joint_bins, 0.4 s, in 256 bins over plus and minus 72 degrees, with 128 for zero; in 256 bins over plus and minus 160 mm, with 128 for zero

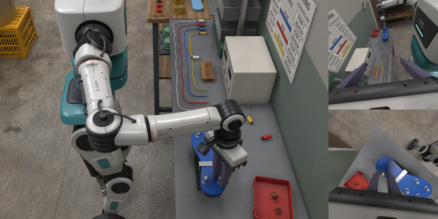R joints 54 84 -53 93 -93 90 163, 401 -527 95, 2 1 -100, -41 91 0, 25. L joints 51 64 -2 128 -56 92 -18, 318 175 362, 18 -73 -66, -98 -14 -12, 128. Torso joints 392. Base. Camera 185 -1132 956, 6 73 -69, 100 -8 0

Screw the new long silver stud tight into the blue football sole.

127 127 129 127 127 129 54 49 128 128 128 128 128 128 128 255 128 128 128 128
